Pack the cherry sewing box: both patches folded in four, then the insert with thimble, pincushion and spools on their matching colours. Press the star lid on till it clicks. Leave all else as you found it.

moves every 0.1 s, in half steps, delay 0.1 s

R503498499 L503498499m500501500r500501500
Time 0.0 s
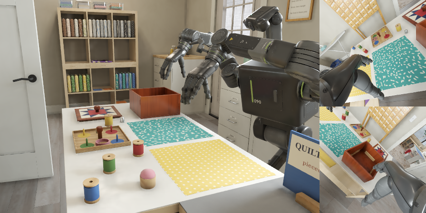C515 R522546566500600500417500445096t515488623i521606624m504606625r487607622l472604602e591505641 L537552472500600500583500556096t515512623i521394624m504394625r487393622l472396602e604516422

R503496499t500506501i500494501m500494500r500494500l500496502 L482494481500504500500t500494501i500506501m500506500r500506500l500504502
R503492499t500511501i500489501m500488500r500488500l500491504 L447490453500512500500t500489501i500511501m500512500r500512500l500509504
R503490499t500511501i500488501m500488500r500488500 L425486433500518500500t500488501i500512501m500512500r500512500
R502490497t500512500i500488500m500488500r500488500 L418484428500520500500t500488500i500512500m500512500r500512500
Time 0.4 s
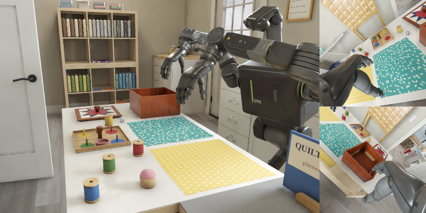C515 R522545566500600500417500445086t515496624i521596626m504597625r488598622l472598605e591505641 L530551466501600500586499551085t515504624i521404626m504403625r488403622l472402605e605517421

R503490499t500512500i500489500m500488500r500488500l501495503 L418484428501520503500t500488500i500511500m500512500r500512500l501505503e491512503
R502490501t500512500i500489500m500488500r500488500l501490503 L418484428501520503500t500488500i500511500m500512500r500512500l501510503e485508512
R503490499t500507500i500495500m500493500r500493500l501490502 L425488433499518502500t500498500i500501500m500503500r500506500l500510503
R503490499t500511500i500495500m500498500r500495500l500491501 L433496441499516502500t500489500i500505500m500502500r500505500l500510501
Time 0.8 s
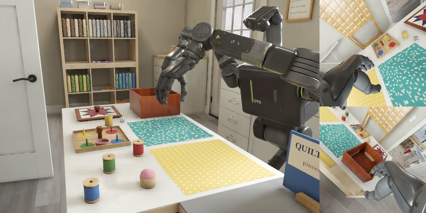C515 R522543566500600500417500445057t515511624i521582626m504583625r488583622l473588609e591505641 L512548450501600500593499538057t515489624i521417626m504418625r488418622l473412609e602520422

Rt500501500i500498500m500498500l500498500 L453504459501510503500t500499500i500503500m500503500l500503500
Rt500503500i500496500m500496500r500497500l500496500 L479502481501504503500t500497500i500505500m500505500r500503500l500504500
Rt501511498i500493499m500495499 L498498496t500499500i500501500m500501500r500502500
Rt502526495i500486498m500492499 Lt501482497i500509499m500503499
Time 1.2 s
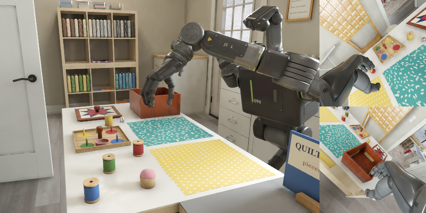C515 R522543566500600500417500445048t515516624i521578626m504579625r488579622l473582609e591505641 L503549443501600501595499532050t515486625i521421626m504421625r488421622l472418609e598523425

Rt500503500i500498500m500498500 Lt500499500i500502500m500502500
Rt499489502i500505501m500501501 Lt500492499i500505499m500505500
Lt499508501i500497500m500501500
R504496498m500502500 L504496501
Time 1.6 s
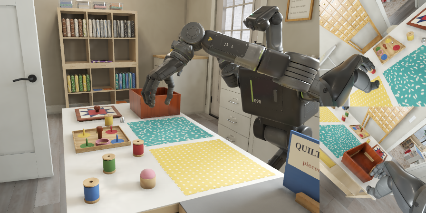C515 R522543566500600500417500445043t515519625i521576626m504576626r488578622l473580609e591505641 L504548443501600500595499532038t515478624i521426625m504424625r488422622l472420609e598523425

R506494499 L504494501
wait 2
L503498499
hold
R500498500
R497496501496502499500
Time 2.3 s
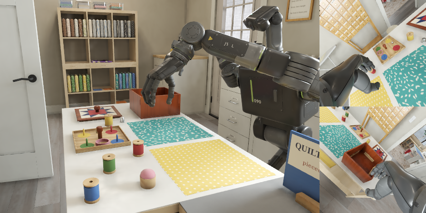C515 R523542566500600500417500445046t515516625i521577626m504577625r488578622l473580609e591505641 L504548444501600500595499532046t515484624i521423625m504423625r488422622l472420609e599522425

R492494502491502499500e489522509
R485494504487502498500e481534514
R478494507485504497500e474540517
R472494506482504495500e467544517
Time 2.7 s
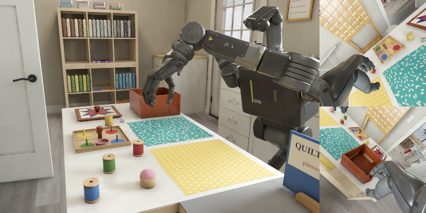C515 R520542566501600494416498446046t515516625i521577626m504577625r488578622l473580609e589509643 L504548443501600500595499532046t515484624i521423625m504423625r488422622l472420609e598523425

R469496503479504496500e461552515
R461498501476504493500e452560514
R456500497475504491500e443564510
R452504492476502489500e434566502
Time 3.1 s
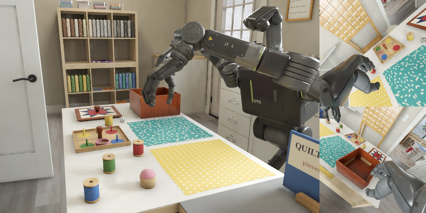C515 R512541566506597476414493449046t515516625i521577626m504577625r488578622l473580609e578523646 L504548444501600500595499532046t515484624i521423625m504423625r488422622l472420609e599522425

R449508483477500487500e427570494
R446510469476498486500e419568484
R444510458478498486500e415556472
R446510445484496484500e407552462
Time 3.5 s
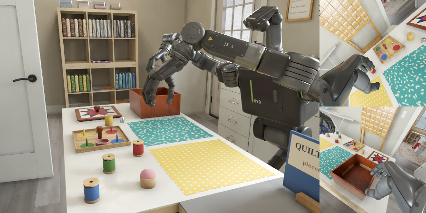C515 R502543562515591461414493450046t515516625i521577626m504577625r488578622l473580609e566534645 L504548444501600500595499532046t515484624i521423625m504423625r488422622l472420609e599522425

R447510431488492485500e403542447
R452502417492490487500e403528436
R458502407496490488500e406514428
R464494399501490491500e412494420
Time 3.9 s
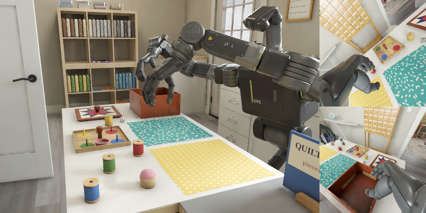C515 R491545548527584454416498446046t515516625i521577626m504577625r488578622l473580609e546543634 L504548443501600500595499532046t515484624i521423625m504423625r488422622l472420609e599522425

R470486393506490494500e417480408
R478480392512490496500e428468406
R487472390516492501500e438450401
R493464395518494505500e450444399
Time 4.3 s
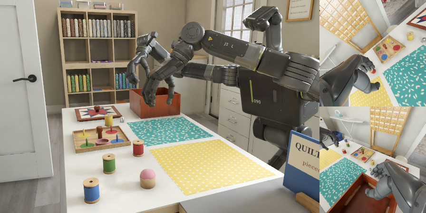C515 R484543526536584460420505440046t515516625i521577626m504577625r488578622l473580609e528539615 L504548443501600500595499532046t515484624i521423625m504423625r488422622l472420609e599522425

R498460402521496509500e465432402
R499456411523500513500e477428405
R504450421523502516500e492426411
R508448431522504517500e500426413
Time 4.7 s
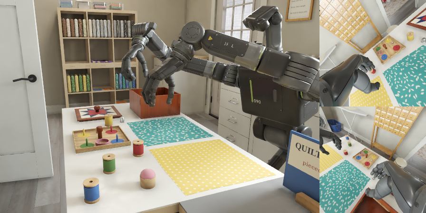C515 R482536506532591475422511438046t515516625i521577626m504577625r488578622l473580609e521525594 L504548443500600500595499532046t515484624i521423625m504423625r488422622l472420609e599522425

R508444441521506519500e512424424
R509442451520508521500e519430431
R511442459517508521500e524436439
R511446466516510520500e527444446
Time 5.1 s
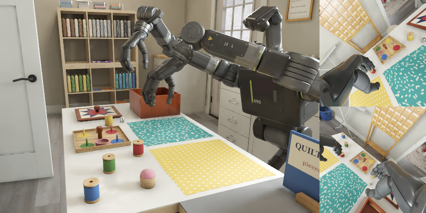C515 R483525493520597489418510443046t515516625i521577626m504577625r488578622l473580609e523509578 L504548443501600500595499532046t515484624i521423625m504423625r488422622l472420609e599522425

R509450475512510518500e527452456
R509456482511508517500e524462463
R509464487507506514500e520470470
R509470489505506511500e517478475
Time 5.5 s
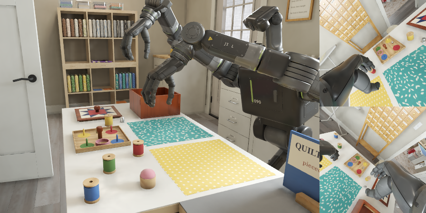C515 R484515488506600497414504449046t515516625i521577626m504577625r488578622l473580609e529498569 L504548443501600500595499532046t515484624i521423625m504423625r488422622l472420609e599522425

R506478494503504507500e511486483
R504490498502502504500
R503496499
hold
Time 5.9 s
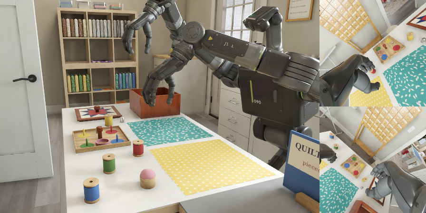C515 R484511487500600500412501452046t515516625i521577626m504577625r488578622l473580609e531495566 L504548443501600500595499532046t515484624i521423625m504423625r488422622l472420609e599522425

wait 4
R504496501
hold
R504496501
hold
hold
B496502499
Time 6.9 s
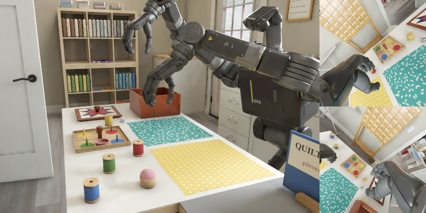C515 R485511486501600500412501452046t515516625i521577626m504577625r488578622l473580609e531495566 L504548443501600500595499532046t515484624i521423625m504423625r488422622l472420609e599522425

B485507494
B471514489
B461518486
B461518487
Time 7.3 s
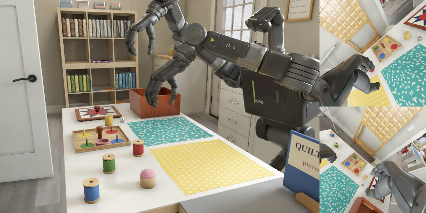C515 R489512490501600500411501454046t515516625i521577626m504577625r488578622l473580609e539494569 L508549447501600501595499531046t515484624i521423625m504423625r488422622l472420609e604522426

B469515489
R488510497 B484508494
hold
hold
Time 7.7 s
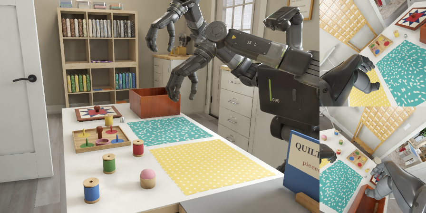C515 R506510498500600500410500457046t515516625i521577626m504577625r488578622l473580609e555495574 L523547454500600500596500527046t515484624i521423625m504423625r488422622l472420609e615523431

hold
hold
hold
hold
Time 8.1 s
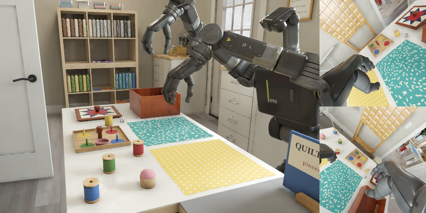C515 R503511497501600500410501457046t515516625i521577626m504577625r488578622l473580609e554495574 L520548453501600500596499527046t515484624i521423625m504423625r488422622l472420609e614522430

hold
hold
hold
hold
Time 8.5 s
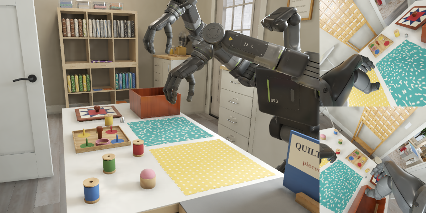C515 R503511497501600500410501456046t515516625i521577626m504577625r488578622l473580609e554495574 L520548453501600500596499528046t515484624i521423625m504423625r488422622l472420609e614522430

R504530501 L504514501
R503566499 L503534499
R500586500 L500548500
R500582500e482530524 L500544500
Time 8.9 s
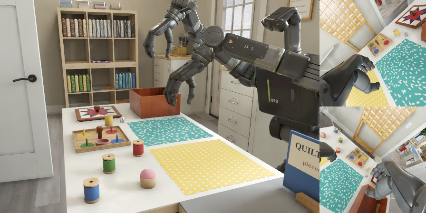C515 R504520497500600500410500457046t515516625i521577626m504577625r488578622l473580609e551499579 L521553453501600500596499527046t515484624i521423625m504423625r488422622l472420609e615526429

R503580499e486526522 L503542499
R504580501 L503540499
R504580501 L503542499
R502582501 L502542501
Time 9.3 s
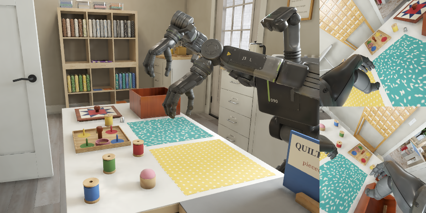C515 R504536497500600500410500456046t515516625i521577626m504577625r488578622l473580609e549503583 L520561453501600500596499528046t515484624i521423625m504423625r488422622l472420609e615529427

R501582498 L501542498
R503582499e488526504 L503542499
R503580499 L502544501
R503578499 L503540499e499518497
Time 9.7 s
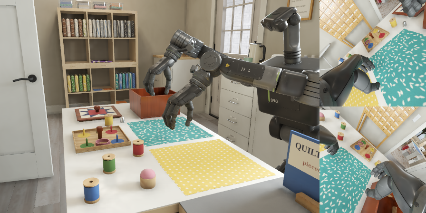C515 R503554497501600500410501456046t515516625i521577626m504577625r488578622l473580609e546510585 L520571453501600500596499527046t515484624i521423625m504423625r488422622l472420609e615535426

R502580501 L503534499e501512498
R502578501 L503524499
R503570499 L503516499
R503560499 L503512499
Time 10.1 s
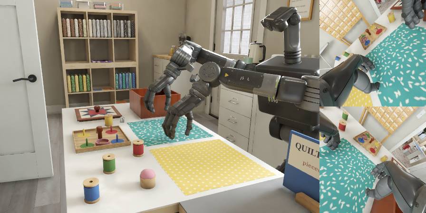C515 R503571497500600500410500457046t515516625i521577626m504577625r488578622l473580609e543516586 L520579453501600500596499527046t515484624i521423625m504423625r488422622l472420609e615538425

R503540499 L503510499
R503524499 L503510499
R503510499 Lm500499501
hold
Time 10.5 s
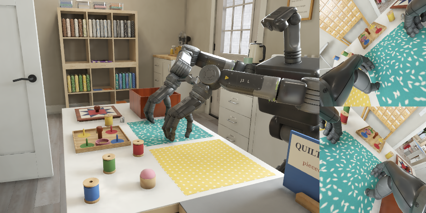C515 R503580497500600500410500457046t515516625i521577626m504577625r488578622l473580609e542521586 L520580453500600500596500528046t514484624i521423625m504423625r488422622l472420609e615539425

Lt501500500
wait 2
Rt501506500i500495500m500495500r500495500l500494500 Lt501495500i500504500m500504500r500505500l500504500
hold
Ri500494500m500495500r500495500l500495500 Li500505500m500504500r500505500l500504500
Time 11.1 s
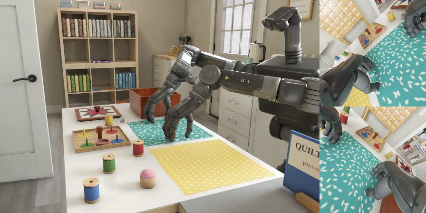C515 R503580497500600500410500457045t514516625i521576626m504576625r488577622l473579609e541521585 L520580453500600500596500527045t515484624i521424625m504424625r488423622l472421610e615539425

R502510501t500506500i500494500m500495500r500495500l500495500 Lt500495500i500504500m500504500r500505500l500504500
Rt500506500i500494500m500495500r500495500l500495500 Li500504500m500504500r500505500l500504500
Ri500494500m500495500r500495500l500495500 Lt500495500i500504500m500504500r500505500l500504500
Rt501507499i500494499m500495500r500495500l500495500 Lt501495500i500504500m500504500r500505500l500505500
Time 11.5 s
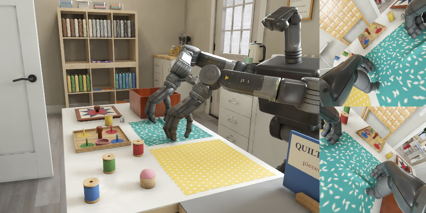C515 R504580497500600499410500456035t514520625i521570626m504569625r488570622l473571609e541521585 L520580453500600500596500527038t514482624i521428625m504430625r488430622l472426609e615539425

Rt501507499i500494499m500495500r500495500l500495500 Lt501494500i500504500m500504500r500505500l500505500
Ri500495500m500495500r500495500l500495500 Lt501494500i500504501m500504501r500505500l500505500
Rt501506500m500495500r500494500l500495500 Lt501493499i500504500m500504500r500505500l500506500
Ri500496500m500496500r500494500l500495500 Lt500493500i500505500m500505500r500505500l500506500
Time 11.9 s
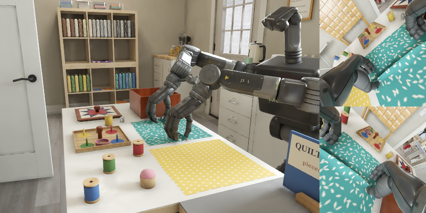C515 R504580497501600500410500456024t514524624i521563625m504563625r488564622l472565609e541521585 L520580453500600501596500527031t515479625i521432625m504434625r488436622l472432610e615539425

Rt500505500i500495500m500495500r500494500l500495500 Lt500495500i500506500m500505500r500505500l501506500
Rt500506500m500495500r500494500l500495500 Lt500496500m500504500r500505500l501506500
Rt500507500i500495500m500495500r500494500l500495500 Lt500494500i500506500m500505500r500505500l500506500
Rt500507500i500495500m500495500r500494500l500495500 Lt500494500i500506500m500505500r500506500l500506500
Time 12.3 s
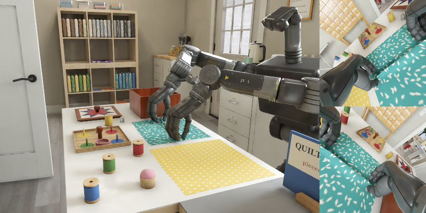C515 R504580497501600500410500456015t515527625i521558625m504557625r488556622l472559609e541521585 L520580454500600500596500527019t515473625i521438626m504440625r488443622l473440610e615539425

Rt501502499i500495500m500495500r500494500l500495500 Lt500494500i500506500m500505500r500506500l500506500
R499510502i500494500m500495500r500495499l500495500 Lt500493500i500506500m500505500r500506500l500506500
Ri500494499m500495500l500495500 Lt500492500i500506500m500505500r500505500l500505499
Ri500494499m500496500 Lt500491499i500507499m500505500
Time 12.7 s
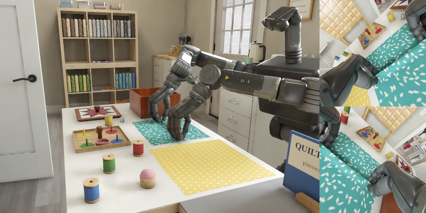C515 R504580497501600500410500456007t515529624i521552626m504551625r487549622l472552609e541521585 L520580454500600501596500527009t515469625i521445626m504446625r488450622l472448610e615539425

Rt501517496i499493497m500498498r500499500 Lt500489499i500507498m500505500
Rt503531489i499487493m501495496 Lt501489499m500505500
Rt505540481i498483490m501491494 Li500502500m500501500
Lt502479492i499509496m500504497
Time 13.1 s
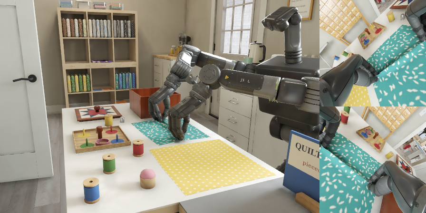C515 R504580497500600500410500456000t515534624i519546624m504546623r487547621l472549609e541521585 L520580454500600501596499527000t514465626i521450625m504452626r488453622l472451609e615539425

Ri500482490m500492496 Lt504465484i498518492m501509495
Rt505535482 Lt506456475i497524487m501512493
Lt506456476i497523488
hold
